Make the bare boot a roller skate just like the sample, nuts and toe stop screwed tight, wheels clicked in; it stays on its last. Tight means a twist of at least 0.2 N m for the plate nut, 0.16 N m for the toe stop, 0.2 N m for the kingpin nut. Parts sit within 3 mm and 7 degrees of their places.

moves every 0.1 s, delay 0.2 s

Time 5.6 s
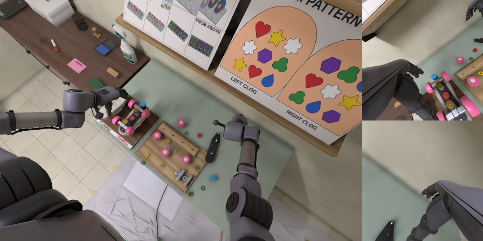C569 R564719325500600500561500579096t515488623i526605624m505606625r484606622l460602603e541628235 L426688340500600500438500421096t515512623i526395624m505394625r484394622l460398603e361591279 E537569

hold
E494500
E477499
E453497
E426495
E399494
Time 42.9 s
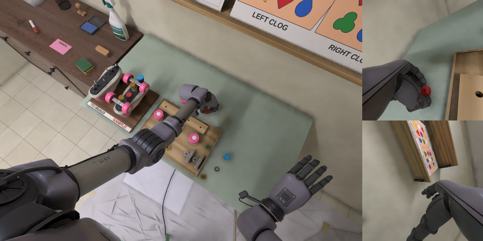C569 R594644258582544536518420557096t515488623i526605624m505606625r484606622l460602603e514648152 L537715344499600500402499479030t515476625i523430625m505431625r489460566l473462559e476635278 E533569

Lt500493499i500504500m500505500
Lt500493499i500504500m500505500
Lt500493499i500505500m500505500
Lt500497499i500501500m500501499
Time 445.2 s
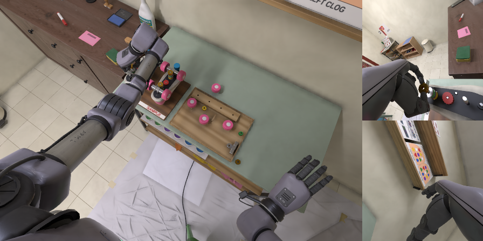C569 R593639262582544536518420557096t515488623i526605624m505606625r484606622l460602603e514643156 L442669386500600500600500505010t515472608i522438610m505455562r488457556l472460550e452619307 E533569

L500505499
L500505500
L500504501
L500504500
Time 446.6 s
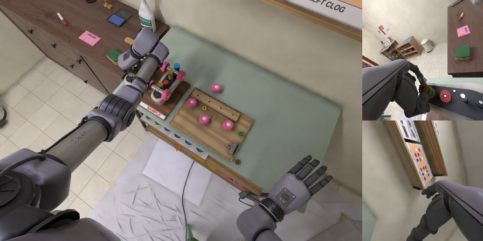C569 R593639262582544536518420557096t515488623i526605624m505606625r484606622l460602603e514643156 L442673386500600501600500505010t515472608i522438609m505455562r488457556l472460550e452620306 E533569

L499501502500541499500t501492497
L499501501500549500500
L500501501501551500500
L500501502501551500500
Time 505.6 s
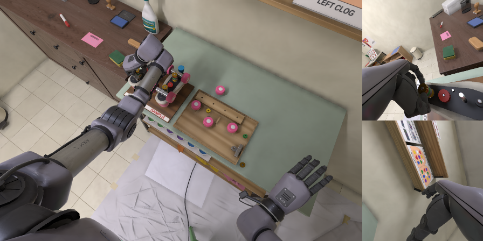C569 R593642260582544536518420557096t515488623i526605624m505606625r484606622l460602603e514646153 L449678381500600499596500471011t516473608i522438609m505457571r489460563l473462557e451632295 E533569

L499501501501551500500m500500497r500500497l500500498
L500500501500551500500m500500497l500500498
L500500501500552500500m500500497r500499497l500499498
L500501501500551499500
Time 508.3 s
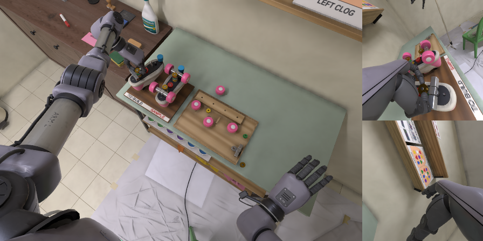C569 R593642259582544536518420557096t515488623i526605624m505606625r484606622l460602603e514646153 L450678382500600500405500532013t517474608i522437610m505456563r488458556l472460551e434605317 E533569

Lt500505500i501495500
Lt499506501i501494500m500501505r500501504l500501504
Lt499505500m500500506r500502506
L500500500t499502500m500500506r500502507l500501505
Lm500500506r500501505l500501505
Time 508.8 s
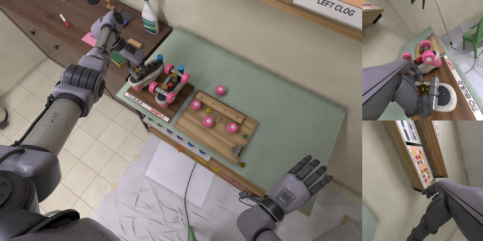C569 R593642259582544536518420557096t515488623i526605624m505606625r484606622l460602603e514646153 L450678382500600500405500532020t516479608i523431610m505456567r488459560l473461554e434605317 E533569

Lm500500505r500500504
L500498500t499499500r500500502l500501503
L500494500m500500502
L500491500t500498500
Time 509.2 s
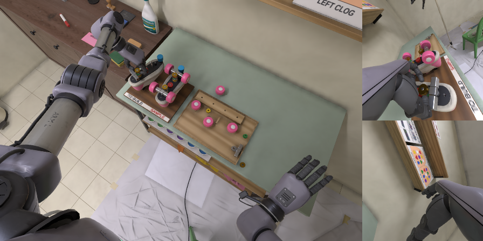C569 R593642259582544536518420557096t515488623i526605624m505606625r484606622l460602603e514646153 L450677382500600500405500532021t516479608i523431610m505456573r489460566l473462559e434606317 E533569

L500491500t500498500
L500493500
hold
hold
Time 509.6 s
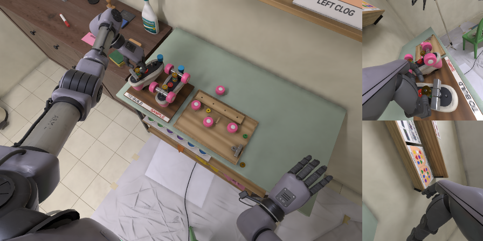C569 R593642259582544536518420557096t515488623i526605624m505606625r484606622l460602603e514646153 L450674382500600500405500532019t515477608i523431610m505456574r489460566l473463560e431609315 E533569

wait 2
Lt500500501i500499501
Lt500504507i500492509m500500510
Lt500516514i502479515m500488532
Lt500529514i502473513m500459547
Lt500528508i502473505m500445538
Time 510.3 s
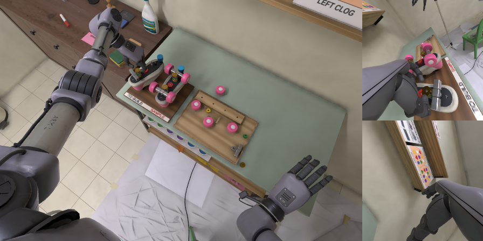C569 R593642259582544536518420557096t515488623i526605624m505606625r484606622l460602603e514646153 L450674382500600500405500532023t515479613i523425616m505457580r489460566l473463560e431609315 E533569

Lm500451518
Lt500509499m500472503
hold
hold
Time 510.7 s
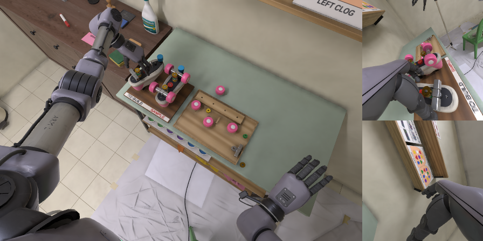C569 R593642259582544536518420557096t515488623i526605624m505606625r484606622l460602603e514646153 L450674382500600500405500532096t515510624i526395624m505401626r489460566l473463560e431609315 E533569

L500500500500496500500t500495501i500503501m500500499
L500500500500492500500t500491501i499508501m500504500
L499500499500488500500t500489501i499511501m500508500
L499499500500484500500t500489500i499511500m500510500
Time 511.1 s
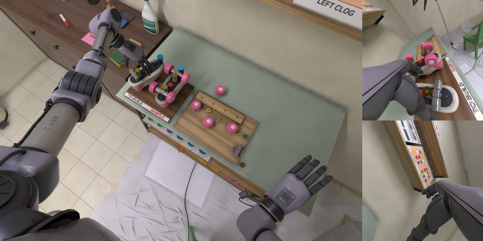C569 R593642259582544536518420557096t515488623i526605624m505606625r484606622l460602603e514646153 L450674382500600500404500528096t515509624i526396625m505395625r489460566l473463560e428612313 E533569

L499499500500480500500t500489500i499510500m500511500
L500498500500476500500t500489500i499510500m500511500
L500498500500474500500t500489500i499511500m500511500
L500499500500473499500t500489500i499511500m500511500
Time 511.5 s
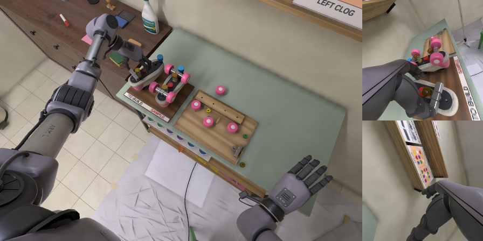C569 R593642259582544536518420557096t515488623i526605624m505606625r484606622l460602603e514646152 L450673382499600500400499501071t515495624i524411625m505407625r489460566l473463560e418620305 E533569

L500499500500473499500t500489500i499511500m500511500
L500498500501474499500t500490500i499511500m500511500
L500498500501474500500t500492500i500505500m500511500
L500499499500473500500t500498500i500504500m500505500
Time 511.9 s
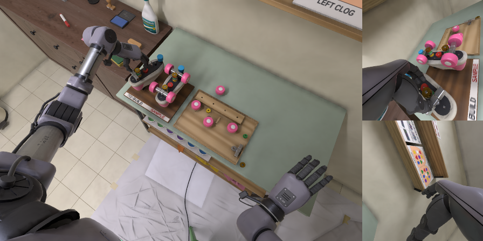C569 R593642259582544536518420557096t515488623i526605624m505606625r484606622l460602603e514646153 L450672382499600500408499461044t515482624i523424625m505421625r489460566l473463560e408626295 E533569

L500499499500473499500t500498500i500502500m500504500
L500499500500473500500t500498500i500503500m500501500
L500499500500474500500t500501500i500501500
L501499500500474500500t500499500i500501500m500501500
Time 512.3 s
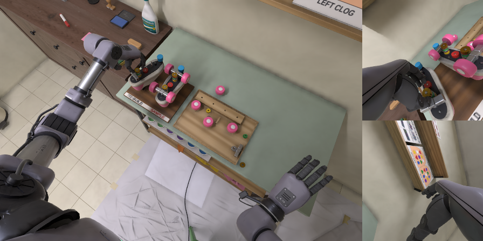C569 R593642259582544536518420557096t515488623i526605624m505606625r484606622l460602603e514646153 L450671382500600500431500428033t515477624i523430625m505429625r489460566l473463560e406631288 E533569

L500499500500473500500i500499500
L500499500500473500500
L500499500500474501500
L500498500500473501500
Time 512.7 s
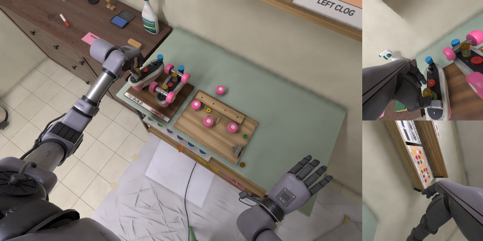C569 R593642259582544536518420557096t515488623i526605624m505606625r484606622l460602603e514646153 L450671382501600500466500406031t515476624i522431625m505430625r489460566l473463560e412636284 E533569

L501498501500473501500
L500499500500473501500i500501500
L500499500500473500500
L500500500499473500500
